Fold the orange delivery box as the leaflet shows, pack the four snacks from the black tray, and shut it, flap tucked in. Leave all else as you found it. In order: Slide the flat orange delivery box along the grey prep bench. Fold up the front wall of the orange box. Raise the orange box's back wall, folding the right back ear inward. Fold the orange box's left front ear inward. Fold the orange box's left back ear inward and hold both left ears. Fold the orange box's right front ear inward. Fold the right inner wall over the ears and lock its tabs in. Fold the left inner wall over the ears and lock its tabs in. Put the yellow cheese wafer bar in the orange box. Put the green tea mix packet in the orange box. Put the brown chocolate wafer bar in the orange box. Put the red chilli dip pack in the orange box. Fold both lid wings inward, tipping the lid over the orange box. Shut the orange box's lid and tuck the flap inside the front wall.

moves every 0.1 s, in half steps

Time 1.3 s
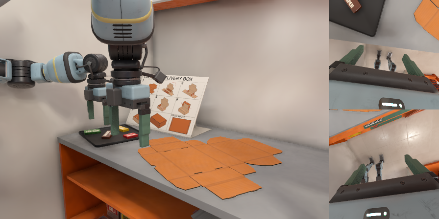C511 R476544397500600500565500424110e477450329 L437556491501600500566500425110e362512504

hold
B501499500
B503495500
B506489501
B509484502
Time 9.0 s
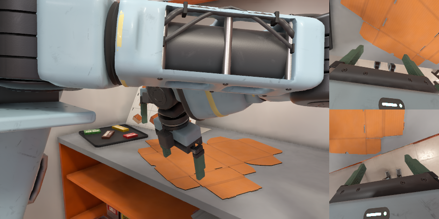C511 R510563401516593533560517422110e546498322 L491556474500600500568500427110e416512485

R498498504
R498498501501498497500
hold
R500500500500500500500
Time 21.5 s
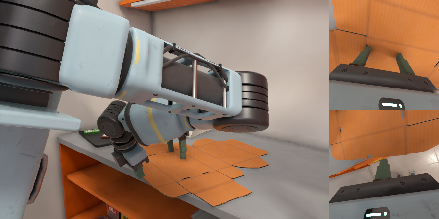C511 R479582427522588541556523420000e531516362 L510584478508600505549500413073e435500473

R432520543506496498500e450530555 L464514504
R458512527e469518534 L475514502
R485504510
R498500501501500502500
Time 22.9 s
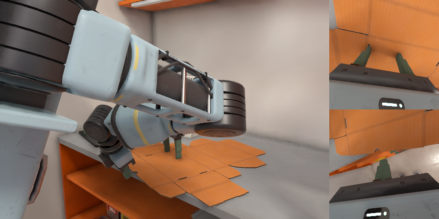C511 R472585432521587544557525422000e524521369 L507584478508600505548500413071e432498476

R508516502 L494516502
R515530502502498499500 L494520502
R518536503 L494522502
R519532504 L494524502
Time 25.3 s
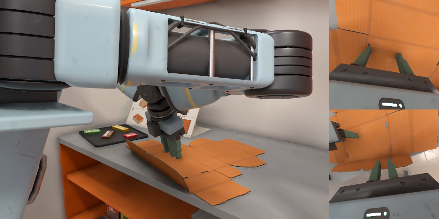C511 R507564426517594531554518417026e541500349 L507584478514599508549500413071e431496477

R600514524481502512500e506488487 L494526502502502499500
R603524528485502510518e500496500 L494526502502502499500
R600528527484502508500e495506510 L494526502501502497500
R598530528484502508519e491512523 L494526502501502497500
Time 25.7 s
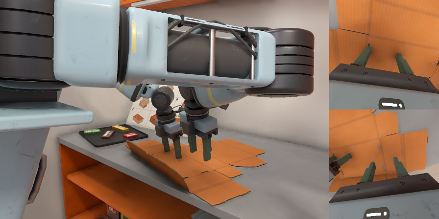C511 R528569431509598518551511415058e541499348 L507584478517598510549500413071e430495478

R599530530485502510500e487514532 L494526502502502499500
R598534528486502509513e482518542 L494526502502502499500
R586544524487502506500 L494526502501502497500
R565552520490500504500 L494526502501502497500
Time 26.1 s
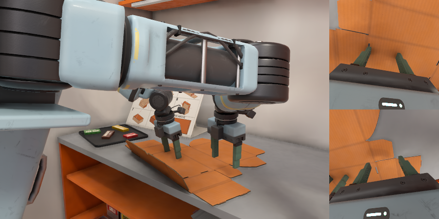C511 R547578436503600508550505413078e537503357 L507584478520597511549500413071e429494479

R536538513
hold
R504502502
hold
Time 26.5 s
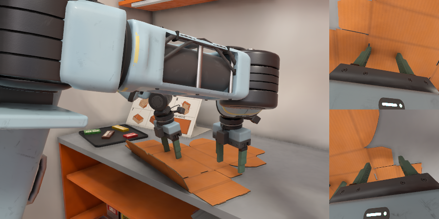C511 R550581437503600507550505414078e535506361 L507584478520597512549500413071e429494479

hold
R502502503498500501500
R502508503
R503520505
R504530507
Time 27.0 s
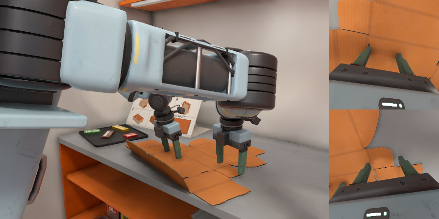C511 R550583437502600507550504414078e534508362 L507584478520597512549500413071e429494479

R505530508498498501500
R504524507
hold
hold
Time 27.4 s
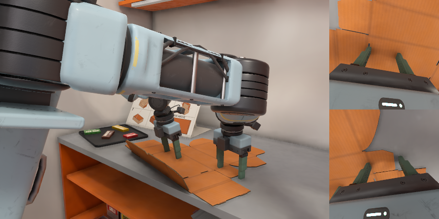C511 R551587438502600506551504414078e532510364 L507584478520597512549500413071e429494479

R498508508
R495508515
R491508520
R489508521
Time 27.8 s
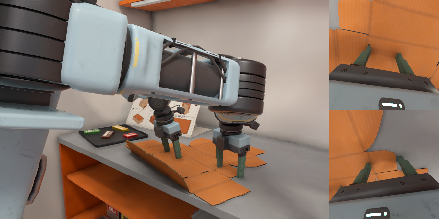C511 R550587440502600506551504414078e531510366 L507584478520597512549500413071e429494479

hold
hold
R495496508
R495486508
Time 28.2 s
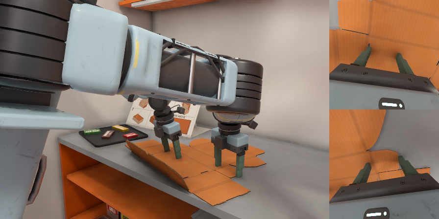C511 R550586441502600505551504414079e530510367 L507584478520597512549500413071e429494479

R495478510
R494472513
R493470516
R490472518e498478508
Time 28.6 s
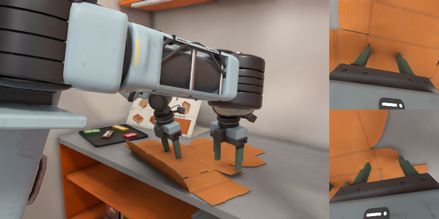C511 R549580442502600506551504414078e531507367 L507584478520597512549500413071e429494479

R493476516
R496478512
R506494491
R521512470
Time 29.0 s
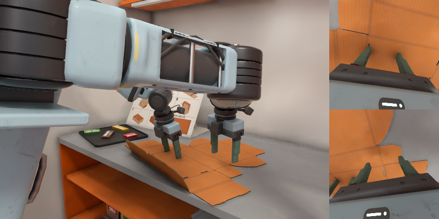C511 R548576443502600506551504414078e531504367 L507584478520597511549500413071e429494479

R523538469505500504500
R511554484511500507500
R497538507515500509500
R491506523518498510497
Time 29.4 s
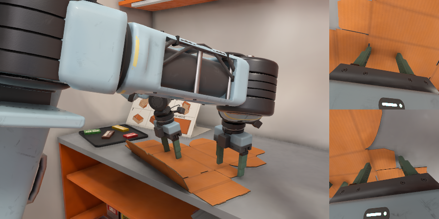C511 R550584439498599513550513415078e534510361 L507584478520597511549500413071e429494479

R491484520523498509500
R494476509524498508497
R495470508522498505500e523492457
R496470512518498503497e517488470
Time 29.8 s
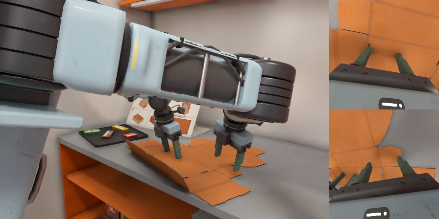C511 R548579442493595530551530419072e538509353 L507584478520597511549500413071e429494479

R499480517504500495500
R504494521487502487497
R506504525477504482500
R508506523472504482497
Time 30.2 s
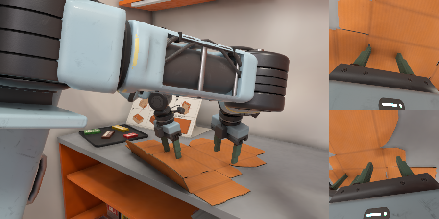C511 R549576446501597525552521417066e535506359 L507584478520597512549500413071e429494479

R509508522472504482500
R508508521473504484497
R506506513484504489500
R502502506494502494497
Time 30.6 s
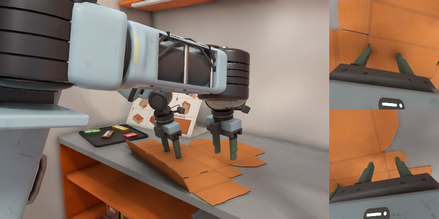C511 R549577450511599507551500414060e526505374 L507584478520597511549500413071e429494479

hold
R501502502500500500497
hold
R502502503500500500497
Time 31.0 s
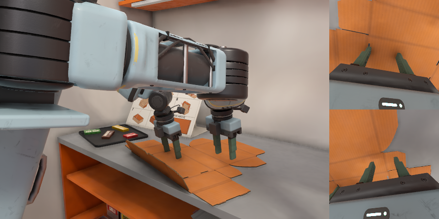C511 R550577450512599507550500414054e526505374 L507584478520597511549500413071e429494479

hold
R501504502498500501497
hold
R501502502500500500497
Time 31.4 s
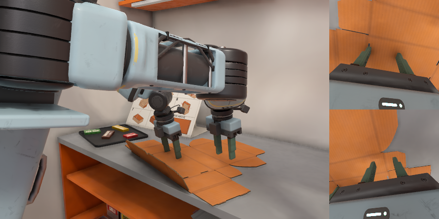C511 R550577450512599506550499414048e526505374 L507584478520597511549500413071e429494479

hold
R502502503500500500497
hold
R501504502500500500497
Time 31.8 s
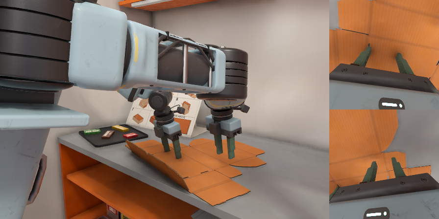C511 R550577450512599506550499414042e526505374 L507584478520597511549500413071e429494479

hold
R503502501498500501497
R502502503
R502502503500500500497
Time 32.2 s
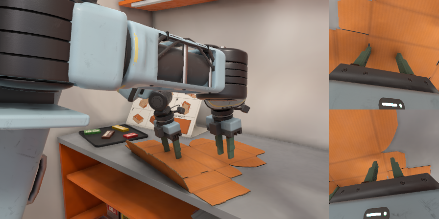C511 R550577450512599506550499414036e526505374 L507584478520597511549500413071e429494479

hold
R501502502500500500497
hold
R501502502500500500497
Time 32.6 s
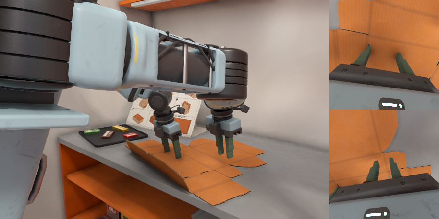C511 R550577450512599506551499414030e526505374 L507584478520597511549500413071e429494479

hold
R502504503500500500497
hold
R501502502498500501497
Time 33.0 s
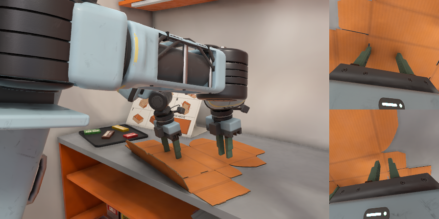C511 R550577450512599507551499414024e526505374 L507584478520597511549500413071e429494479

hold
R501502502500500500497
hold
R502502503500500500497
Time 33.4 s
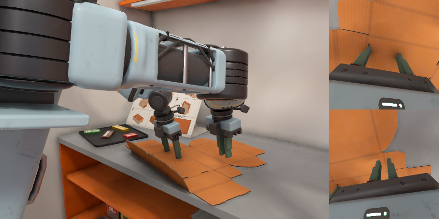C511 R549577450512599506551499414018e526505374 L507584478520597511549500413071e429494479

hold
R501502502500500500497
hold
R504504502500500500497
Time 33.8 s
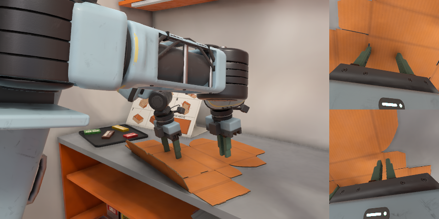C511 R549577450512599507551499414012e526505374 L507584478520597511549500413071e429494479

hold
R501502502498500501497
hold
hold
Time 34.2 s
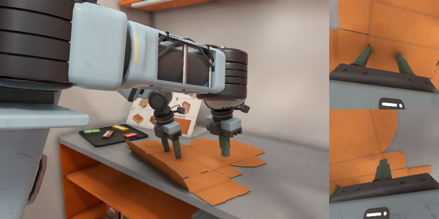C511 R550577450512599506551499414000e526505374 L507584478520597511549500413071e429494479

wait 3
R502504503
hold
R500504504
hold
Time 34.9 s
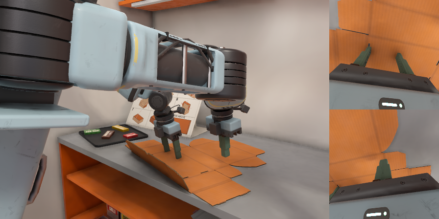C511 R550578450512599506551499414000e525505375 L507584478520597511549500413071e429494479

hold
R505496497500500500520
R507488493500500500540
R509484492
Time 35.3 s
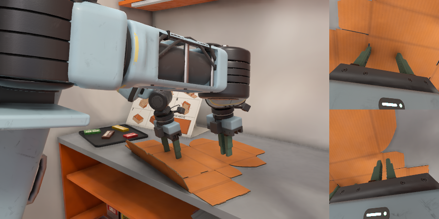C511 R550576449512599506551499414020e527504373 L507584478520597511549500413071e429494479

R508484490500500500540
R506484491501500502534
R508486490499500503537
R506490480499500506500
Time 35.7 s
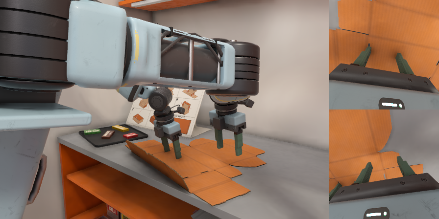C511 R552572446511599506551500414077e530502370 L507584478520597511549500413071e429494479

R505500466499500510500e525492465
R503532460499500513500
R499558468499500513500
R498548482498500508500
